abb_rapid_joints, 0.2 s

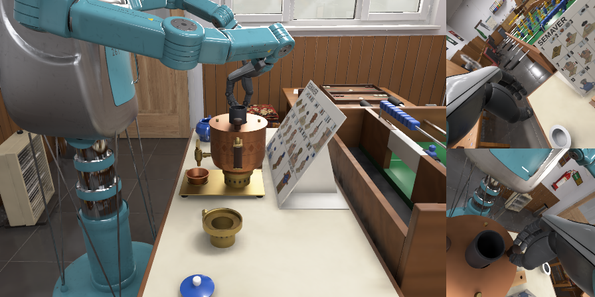R joints 78 4 -72 46 105 -98 -102, 478 -15 239, -3 5 -100, -81 58 5, 17, tips 15 30 124, 24 63 126, 6 61 125. L joints 112 67 -120 110 53 -46 61, 534 337 284, 8 0 -100, -100 1 -8, 28, tips 16 -25 124, 24 -68 125, 6 -68 126. Torso joints 344. Base. Camera 471 -1015 529, -4 92 -40, 100 4 -1
T_ROB_R: MoveAbsJ [78.3,3.7,-72.1,46.3,105.5,-97.9,-102.1], vmax, fine, tool0;
T_ROB_R: g_MoveTo 17.0;
T_ROB_R: Set_thumb [15.2,30.2,124.3];
T_ROB_R: Set_index [23.6,62.9,125.5];
T_ROB_R: Set_middle [6.1,61.4,124.9];
T_ROB_L: MoveAbsJ [111.9,66.8,-120.4,110.1,53.5,-45.8,60.6], vmax, fine, tool0;
T_ROB_L: g_MoveTo 27.8;
T_ROB_L: Set_thumb [15.7,-25.4,124.3];
T_ROB_L: Set_index [23.7,-68.3,125.5];
T_ROB_L: Set_middle [6.2,-68.1,125.5];
Set_torso [344.3];
Set_base [0.0,0.0,0.0];

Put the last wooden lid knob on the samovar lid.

T_ROB_R: MoveAbsJ [73.8,15.9,-70.2,67.6,103.4,-80.7,-74.3], vmax, fine, tool0;
T_ROB_R: g_MoveTo 2.1;
T_ROB_R: Set_thumb [15.0,34.2,123.3];
T_ROB_R: Set_index [22.9,60.1,124.8];
T_ROB_R: Set_middle [6.1,59.4,123.9];
T_ROB_L: MoveAbsJ [111.9,66.9,-120.5,110.0,53.5,-45.7,60.5], vmax, fine, tool0;
T_ROB_L: g_MoveTo 27.4;
T_ROB_L: Set_thumb [15.5,-25.7,125.0];
T_ROB_L: Set_index [23.6,-67.5,125.6];
T_ROB_L: Set_middle [6.1,-68.2,125.5];
Set_base [-0.1,-0.2,0.0];
